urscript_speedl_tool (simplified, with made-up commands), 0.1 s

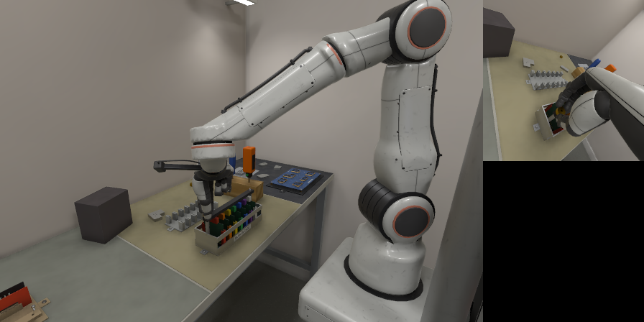R -104 360 661, -2 99 12, -14 -12 98, 14, tips 18 49 175, 33 83 177, 9 85 177, -14 60 80, -31 59 72. Base. Camera 494, 0 30 95, 100 1 0

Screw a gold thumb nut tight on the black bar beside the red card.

speedl(in_tool([-0.006, -0.001, -0.002, 0.01, -0.04, 0.02]), a=5)
rq_move(255)
set_thumb([0.009, 0.002, -0.001])
set_index([0.000, 0.000, 0.000])
set_middle([0.000, 0.000, 0.000])
set_ring([0.003, 0.014, -0.009])
set_little([0.000, 0.000, 0.000])
set_base([0.000, 0.000, 0.00])
